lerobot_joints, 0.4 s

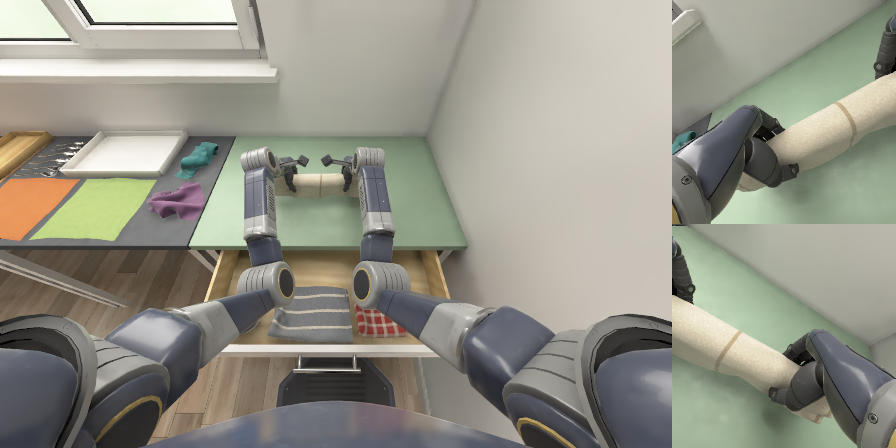R joints -31 51 34 56 -19 -58 3, 688 -33 867, 7 16 -98, 100 1 8, 23, tips 15 17 124, 22 58 127, 4 51 126, -13 52 122, -28 66 109. L joints -17 45 28 63 -7 -64 -6, 685 146 866, 8 -16 -98, -100 -2 -8, 23, tips 15 -17 124, 21 -59 125, 3 -52 126, -13 -52 122, -28 -80 109. Torso joints 574. Base. Head 0 54. Camera 108 0 1425, 58 0 -81, 0 -100 0
{"right_j1.pos": -30.7, "right_j2.pos": 50.5, "right_j3.pos": 33.8, "right_j4.pos": 56.0, "right_j5.pos": -19.1, "right_j6.pos": -58.2, "right_j7.pos": 3.4, "right_grip.pos": 23, "right_thumb_x.pos": 15.3, "right_thumb_y.pos": 16.8, "right_thumb_z.pos": 124.1, "right_index_x.pos": 22.5, "right_index_y.pos": 57.8, "right_index_z.pos": 126.6, "right_middle_x.pos": 4.1, "right_middle_y.pos": 50.9, "right_middle_z.pos": 125.9, "right_ring_x.pos": -12.5, "right_ring_y.pos": 52.3, "right_ring_z.pos": 121.7, "right_little_x.pos": -27.8, "right_little_y.pos": 66.2, "right_little_z.pos": 108.6, "left_j1.pos": -17.2, "left_j2.pos": 45.3, "left_j3.pos": 28.2, "left_j4.pos": 63.1, "left_j5.pos": -6.6, "left_j6.pos": -63.5, "left_j7.pos": -6.3, "left_grip.pos": 24, "left_thumb_x.pos": 15.0, "left_thumb_y.pos": -17.2, "left_thumb_z.pos": 123.8, "left_index_x.pos": 20.5, "left_index_y.pos": -58.6, "left_index_z.pos": 125.0, "left_middle_x.pos": 2.6, "left_middle_y.pos": -52.0, "left_middle_z.pos": 125.8, "left_ring_x.pos": -12.9, "left_ring_y.pos": -52.4, "left_ring_z.pos": 122.2, "left_little_x.pos": -28.0, "left_little_y.pos": -80.2, "left_little_z.pos": 109.2, "t1.pos": 574.4, "forward.pos": 0.0, "left.pos": 0.0, "turn_left.pos": 0.0, "pan.pos": 0.0, "tilt.pos": 54.3}

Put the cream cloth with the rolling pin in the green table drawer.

{"right_j1.pos": -31.8, "right_j2.pos": 49.8, "right_j3.pos": 33.6, "right_j4.pos": 58.9, "right_j5.pos": -19.1, "right_j6.pos": -60.1, "right_j7.pos": 3.6, "right_grip.pos": 8, "right_thumb_x.pos": 16.2, "right_thumb_y.pos": 42.1, "right_thumb_z.pos": 119.0, "right_index_x.pos": 19.7, "right_index_y.pos": 42.4, "right_index_z.pos": 121.4, "right_middle_x.pos": 4.6, "right_middle_y.pos": 43.6, "right_middle_z.pos": 122.2, "right_ring_x.pos": -12.2, "right_ring_y.pos": 50.0, "right_ring_z.pos": 120.7, "right_little_x.pos": -27.6, "right_little_y.pos": 66.3, "right_little_z.pos": 108.6, "left_j1.pos": -17.8, "left_j2.pos": 44.5, "left_j3.pos": 28.1, "left_j4.pos": 65.9, "left_j5.pos": -6.4, "left_j6.pos": -65.0, "left_j7.pos": -6.0, "left_grip.pos": 8, "left_thumb_x.pos": 16.8, "left_thumb_y.pos": -38.7, "left_thumb_z.pos": 119.9, "left_index_x.pos": 20.0, "left_index_y.pos": -48.5, "left_index_z.pos": 121.4, "left_middle_x.pos": 4.0, "left_middle_y.pos": -44.3, "left_middle_z.pos": 122.1, "left_ring_x.pos": -12.2, "left_ring_y.pos": -49.4, "left_ring_z.pos": 120.8, "left_little_x.pos": -27.0, "left_little_y.pos": -78.9, "left_little_z.pos": 109.2, "t1.pos": 574.5, "forward.pos": -0.1, "left.pos": 0.0, "turn_left.pos": 0.0, "pan.pos": 0.0, "tilt.pos": 54.3}
